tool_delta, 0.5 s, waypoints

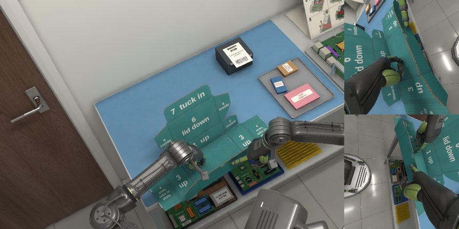R 151 1325 637, 33 94 -8, -91 34 22, 0, tips 32 82 89, 27 151 87, 5 40 64, -10 37 59, -22 38 55. L -119 1345 650, -37 93 -8, -63 -31 -71, 0, tips 33 -78 95, 33 -108 122, 6 -40 64, -10 -37 59, -22 -37 55. Base. Camera 2231, -11 83 55, 99 13 0

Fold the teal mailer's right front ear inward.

R456447551479495479500t500500500i500495507m500499500r500500500l500500500 L511500493497503487500t501500499i498498500m500500500r500500500l500500500 B500500500
